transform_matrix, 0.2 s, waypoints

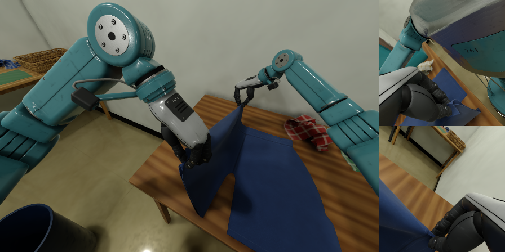R 683 -316 138, 0 0 -100, 76 65 -1, 1, tips 16 30 124, 21 46 124, 8 47 125. L 359 -26 243, 0 0 -100, 63 77 0, 0, tips 14 -42 125, 20 -56 126, 5 -57 125. Base. Head -9 43. Camera 207 -11 479, 72 -11 -68, -15 -99 0
right matrix: -0.655 0.756 -0.004 0.683 0.756 0.655 -0.004 -0.316 0.000 -0.005 -1.000 0.138; gripper: 0.001; thumb: 0.016 0.030 0.124; index: 0.021 0.046 0.124; middle: 0.008 0.047 0.125
left matrix: -0.773 0.634 -0.002 0.359 0.634 0.773 0.003 -0.026 0.004 0.001 -1.000 0.243; gripper: 0.000; thumb: 0.014 -0.042 0.125; index: 0.020 -0.056 0.126; middle: 0.005 -0.057 0.125
base: 0.000 0.000 0.000
head: -0.150 0.752

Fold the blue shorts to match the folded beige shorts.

right matrix: -0.655 0.756 -0.003 0.683 0.756 0.655 -0.002 -0.317 0.000 -0.004 -1.000 0.138; gripper: 0.000; thumb: 0.018 0.061 0.112; index: 0.019 0.027 0.114; middle: 0.005 0.038 0.120
left matrix: -0.773 0.634 -0.002 0.358 0.634 0.773 0.005 -0.027 0.004 0.003 -1.000 0.243; thumb: 0.019 -0.073 0.109; index: 0.019 -0.034 0.116; middle: 0.005 -0.048 0.120
base: -0.061 -0.080 0.064
head: -0.149 0.755
